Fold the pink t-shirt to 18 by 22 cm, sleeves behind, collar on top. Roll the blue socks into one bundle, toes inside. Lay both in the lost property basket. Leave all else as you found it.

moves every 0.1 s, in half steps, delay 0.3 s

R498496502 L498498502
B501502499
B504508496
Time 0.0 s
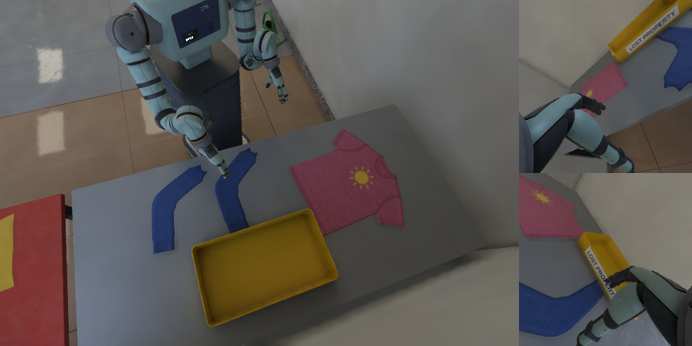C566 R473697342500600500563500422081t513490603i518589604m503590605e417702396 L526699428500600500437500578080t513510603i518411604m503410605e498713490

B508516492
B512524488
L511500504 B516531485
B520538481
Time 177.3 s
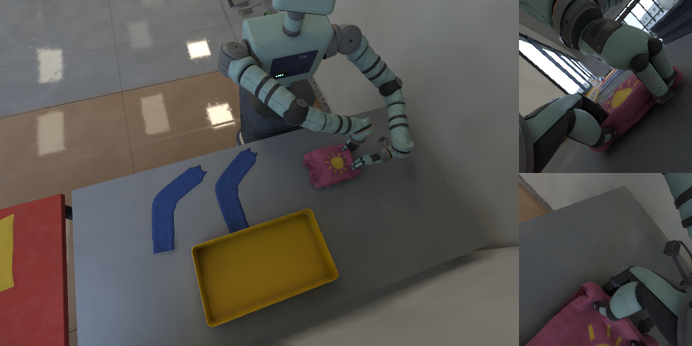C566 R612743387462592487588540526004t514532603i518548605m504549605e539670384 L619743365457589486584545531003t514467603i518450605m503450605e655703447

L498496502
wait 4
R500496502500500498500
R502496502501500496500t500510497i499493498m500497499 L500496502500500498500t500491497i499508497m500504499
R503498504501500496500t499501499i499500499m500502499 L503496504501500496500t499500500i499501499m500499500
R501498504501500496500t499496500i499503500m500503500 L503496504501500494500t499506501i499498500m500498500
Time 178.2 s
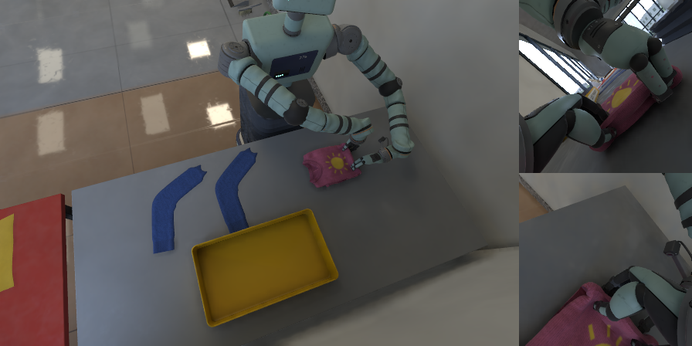C566 R612743387462592487588540525004t514532603i518548605m504549605e539670384 L620743365457589486584545532003t514467603i518450605m503450605e655703447

R500496502501500494500t499488501i500510500m500509500 L502494502501500496500t499513501i500491500m500491500
R502494502501500494500t499492501i500505501m500504501 L505494503501500496500t499508501i500496500m500497500
R503494504501500494500t499489501i500508501m500507501 L505494503501500496500t500510501i500493500m500493500
R503494504501500494500t500497500i500502500m500502500 L505494503501500496500t500503500i500498500m500498500
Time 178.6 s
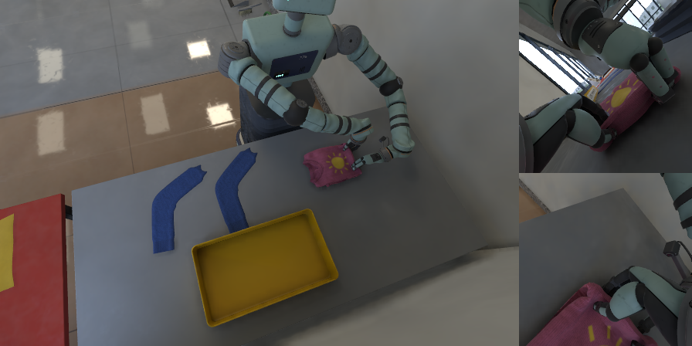C566 R613743387465593488589537526009t514529604i517551605m504551605e539670383 L621743365460591487585542532009t513470604i518449605m503448605e656702447

R500494502503500493500t500493500i500507500m500507500 L505494503501500494500t500507500i500493500m500493500
R500494502503500493500t500491500i500510500m500510500 L505494503501500494500t500510500i500490500m500490500
R501490504503500491500i500509500 L505488505503500493500t500509500
R501482504504500487500 L507484505502500490500
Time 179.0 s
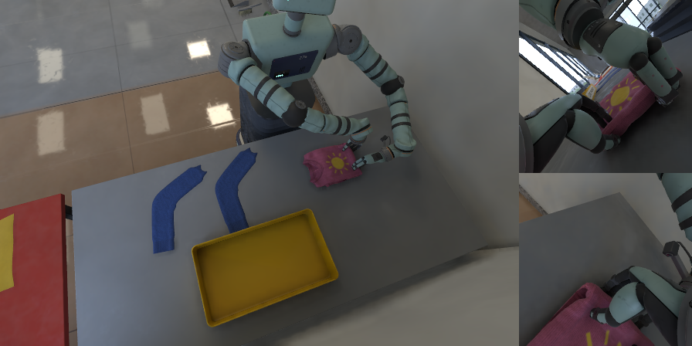C566 R615742388469595489591533526026t513520604i518558605m504558605e538670382 L622743365463592488586539532025t513480605i518442605m503442605e657700447

R501474504504500485500 L509478505504500487500
R501470506506500485500 L507472507504500489500
R499468504506500485500 L509468507504500489500
R496466503504500487500 L509466507504500487500
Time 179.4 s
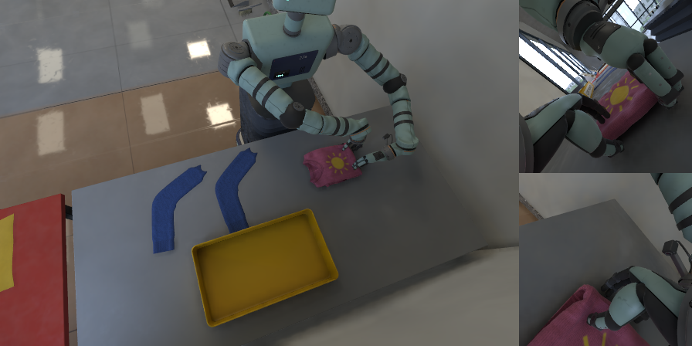C566 R616741388475597492593526527043t512512605i518567606m504567606e536669380 L624741366468594489588534533042t513488605i518433605m503433605e658698448

R490460504504502487500 L507464507504496487500
R484456504504504487500 L505462505506490487500
R476452502504506487500e468466475 L505460505506488487500
R469452499504506489500 L507458505506488487500
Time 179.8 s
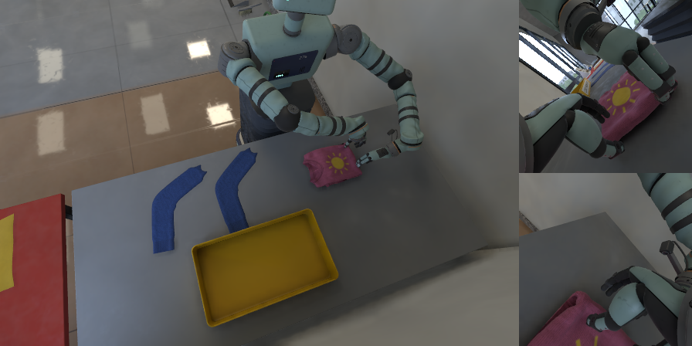C566 R616733389487599495595514528044t512511605i518568605m504568606e529665374 L627734367478597492591523534044t513489604i518433605m503432605e662690449

R465458495504506489500 L507462505508488487500
R463464494504508489500 L505466507506488487500
R460472492503510493500 L505472507505486491500
R460480490500514498500t500501500i500499500m500499500 L507474507501484496500t500499500m500501500
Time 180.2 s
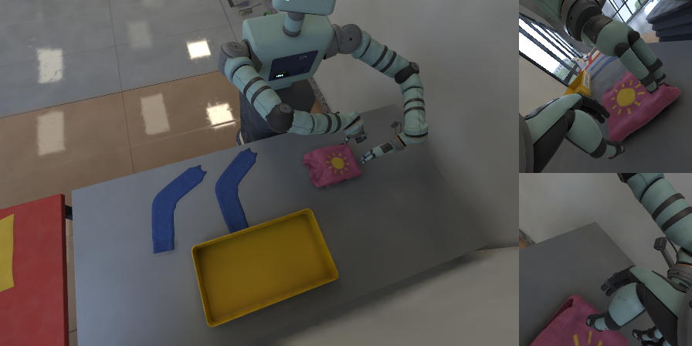C566 R612725389495600498597505524044t512511605i518568605m504568606e523659369 L629727368487599495590514542044t513489604i518433605m503432605e664684450

R460484490500516500500 L509478509500484498500
R456484489500516502500 L510478511502484500500i500501500
R451484487500516502500 L509478509502484500500
R449484486500516500500 L509478509500484498500t500499500
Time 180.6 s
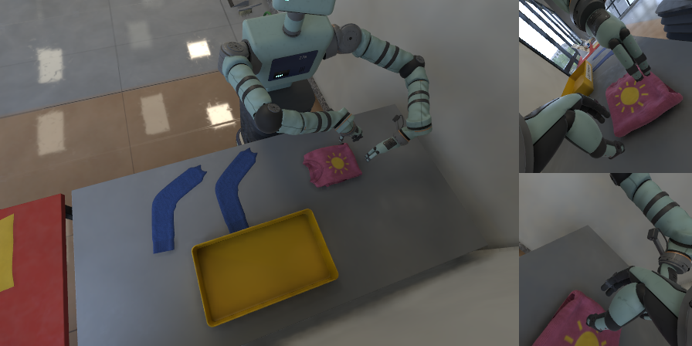C566 R603719386501600500599499515044t512511605i518567605m504567606e512651364 L632721369495600497584506554043t513489604i518433605m503433605e667677453

R445486482500516500500 L507480509500484498500
R441486483500516502500t500501500i500499500m500499500 L507480509502484500500t500499500i500501500
R438488481500516502500e448480494 L508482511502484500500m500501500
R436488480500516500500e443482495 L508482511502484498500
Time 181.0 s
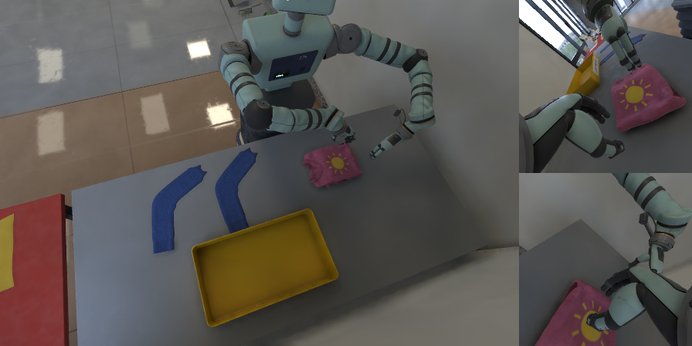C566 R595716383501600500600499504042t512512605i518567605m504567606e505647362 L634717371495600498578505562042t513488604i518433605m503433605e668674456

R432488478500516500500 L510482513502484498500
R428490479500516502500m500499500 L508482513502484500500
R425490475500514502500i500499500 L510484513500484498500
R421490476500514500500 L510486513500484498500
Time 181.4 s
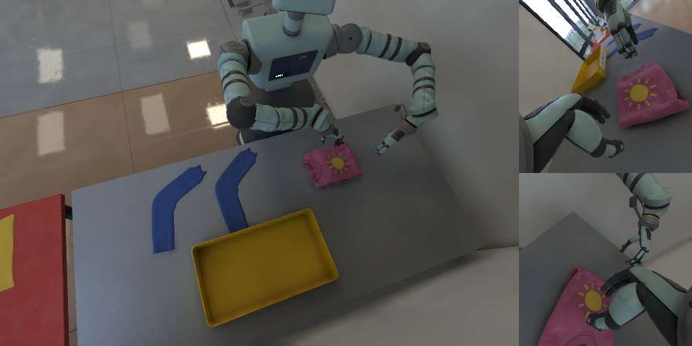C566 R580713378501600500599499490041t513512605i518566605m504566606e488642361 L637713373497600498569503573041t513487604i518434605m503434605e669669462

R419492474500516500500t500501500 L508486513502482500500t500499500i500501500m500501500
R417492470500516502500 L508486513502482500500t500499500
R412494469500516502500 L510488513502484498500t500495500i500503500m500502500
R410494469500516502500i500499500m500499500 L510490513502484498500t500499500i500501500m500501500
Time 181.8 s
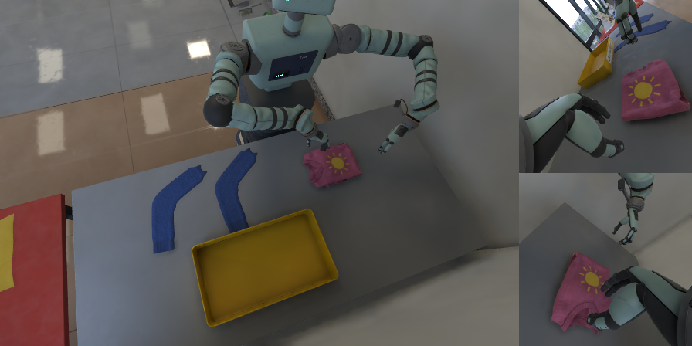C566 R566712373501600500598499480040t513513605i518566605m504565606e475641361 L639711375498600498560503580040t513487604i518434605m503434605e670666465

R406494468500516500500t500501500 L510492515502484498500
R403496464500516500500e414490548 L509492517500484498500t500501500
R401496463500516502500e417494553 L511494517500484498500
R406496466500516502500e425502554 L510494515502486500500
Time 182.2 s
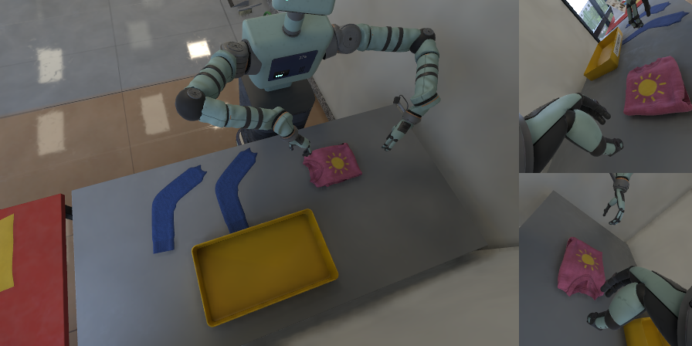C566 R544711365501600500594500466039t513513605i518565605m504565606e450640369 L642709378499600500548501588036t513485604i518436605m503436605e670661470

R440498479 L505496509502490500500
hold
R500498500
hold
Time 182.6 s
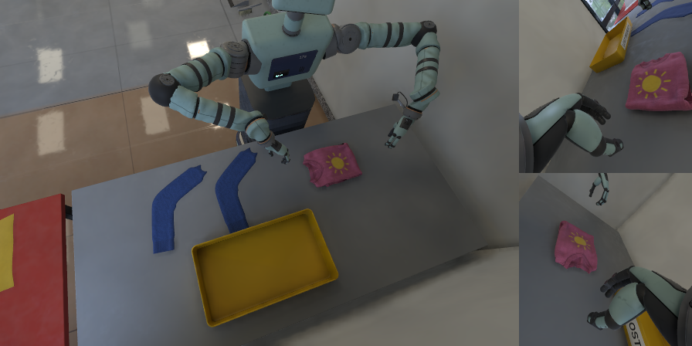C566 R526710358501600500590500456038t513514605i518565606m504564606e436639378 L644708381500600500538500592037t513485604i518436605m503436605e669658473

hold
hold
hold
L499496504
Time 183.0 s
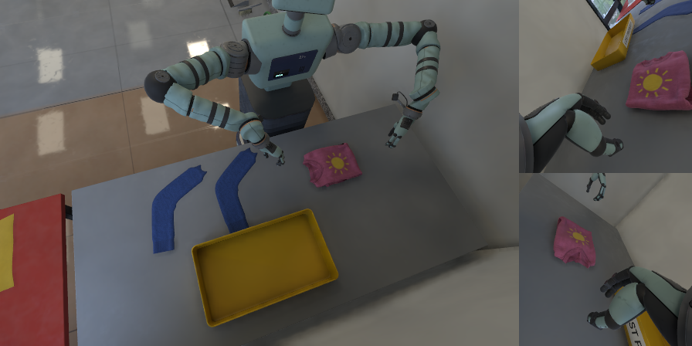C566 R523711357500600500590500455038t513514605i518564606m504564606e435639380 L645708381500600500537500593037t513485604i518436605m503436605e669657474

hold
hold
R545498517500494500500 L487498492500508500500
R590498535500488500500 L475498484500514500500
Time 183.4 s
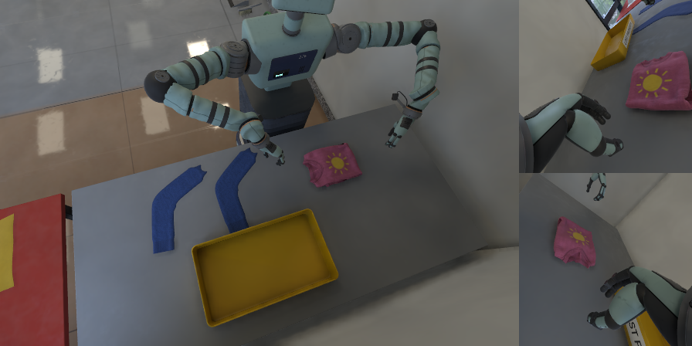C566 R523711357500600500590500455038t513514605i518564606m504564606e435639380 L644708382500600500537500593037t513485604i518436605m503436605e669657474

R605500538500486500500 L477502479500516500500
R603500537500484498500e601502448 L477504481500516500500
R599502537500484498500e600500456 L473504484498518500500
R595502538500486498500 L474504486498518500500
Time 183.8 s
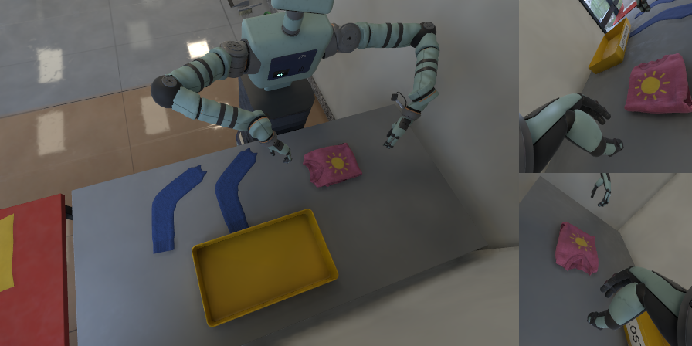C566 R536711362500600500592500461038t513514605i518564606m504564606e448640370 L641708379500600501543500590037t513485604i518436605m503436605e670661469

R591502537498486498500 L476504486500516500500
R588504533498484498500 L476508486500516500500
R586504531500484498500 L477508483500516500500
R582506530500484498500 L477510485500516500500
